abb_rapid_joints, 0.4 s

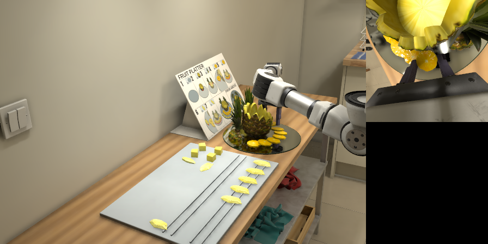R joints 14 100 103 67 72 99 -162, 654 -402 30, -11 28 -95, 99 -10 -14, 51. Torso joints 608. Base. Camera 128 1129 718, 50 -78 -39, -85 -52 -4
MoveAbsJ [14.1,100.4,103.4,67.3,72.0,99.1,-162.4], vmax, fine, tool0;
g_MoveTo 51.0;
Set_torso [608.1];
Set_base [0.0,0.0,0.0];

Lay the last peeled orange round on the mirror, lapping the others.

MoveAbsJ [14.0,99.9,103.7,66.9,72.1,98.8,-162.8], vmax, fine, tool0;
g_MoveTo 58.0;
Set_base [-0.1,0.1,0.0];
